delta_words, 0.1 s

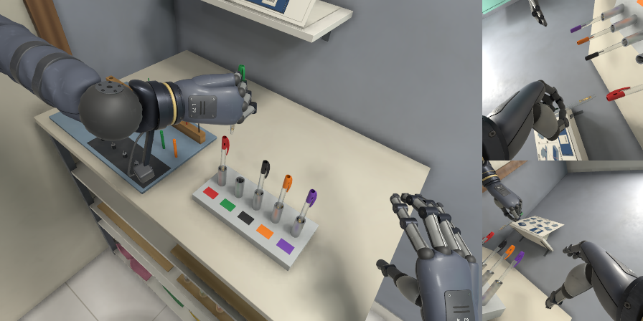R 257 373 216, -6 42 90, -3 -91 42, 96, tips 15 -12 123, 21 106 124, 4 106 125, -13 107 122, -28 104 102. L 16 293 434, 31 28 91, -95 9 30, 0, tips 17 -39 107, 20 -51 107, 6 -45 64, -11 -42 57, -22 -42 52. Base. Camera 553, 6 72 69, 100 -8 0

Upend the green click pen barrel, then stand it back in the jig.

R right 0t500500500i500500500r500500500 L right 9 down 1 near 11 tipaway 4 cw 6 open 1t500496498i500502499m500500501r500500500l500500500 B500500500
